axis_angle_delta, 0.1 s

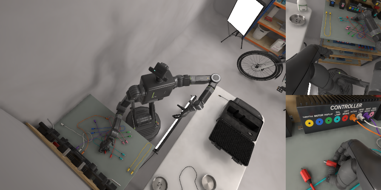R 354 -599 1, 53 -5 -85, -10 -99 0, 9, tips 18 30 107, 18 65 108, 6 43 74, -10 40 66, -21 39 60. L 235 134 258, -63 -41 -66, -71 65 27, 96, tips 15 12 123, 21 -106 124, 4 -106 125, -13 -107 122, -28 -104 102. Base. Camera 681 -562 1720, -41 26 -87, 33 94 13

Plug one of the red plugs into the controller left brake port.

right position: 0.0 0.1 -0.3; rotation: -0.01 -0.31 -0.95 0.1; gripper: 0.9; thumb: 0.0 0.0 0.0; index: 0.0 -0.1 0.0; middle: 0.0 0.1 0.0; ring: 0.0 0.0 0.0; little: 0.0 0.0 0.0
left position: 0.0 0.1 0.0; rotation: -0.77 0.63 -0.07 0.1
base: 0.0 0.0 0.0
